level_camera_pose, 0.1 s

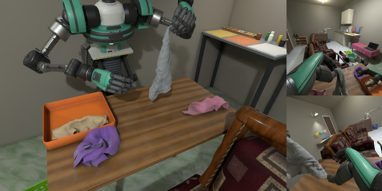R -66 353 625, 85 41 34, 45 -22 -87, 50, tips 15 15 124, 21 79 125, 4 79 126, -13 80 122, -28 82 109. L 119 170 723, -53 74 -42, -36 25 90, 0, tips 16 -43 122, 21 -57 125, 4 -56 124, -13 -53 122, -28 -54 109. Base. Camera 541, 0 56 83, 100 -1 0
R484588406585541534545478413050t500500500i500500500m500500500r500500500l500500500 L530543431447574458464525590000t500500500i500500500m500500500r500500500l500500500 B500500500

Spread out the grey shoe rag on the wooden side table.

R484588406585541533544479413050 L530543431448574457463525589000t501494497i499505498m500501499
